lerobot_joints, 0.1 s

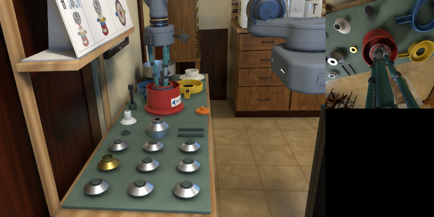R joints 42 -43 31 112 -12 43 -40, 522 -100 116, 0 -1 -100, 50 -87 0, 32. Torso joints 830. Camera 374 932 434, 14 -92 -38, -99 -12 -6
{"j1.pos": 42.1, "j2.pos": -43.2, "j3.pos": 30.8, "j4.pos": 112.2, "j5.pos": -11.6, "j6.pos": 43.1, "j7.pos": -39.5, "grip.pos": 25, "t1.pos": 829.6}

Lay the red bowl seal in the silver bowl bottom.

{"j1.pos": 42.2, "j2.pos": -43.4, "j3.pos": 31.5, "j4.pos": 112.7, "j5.pos": -11.2, "j6.pos": 41.4, "j7.pos": -39.0, "grip.pos": 25, "t1.pos": 829.6}
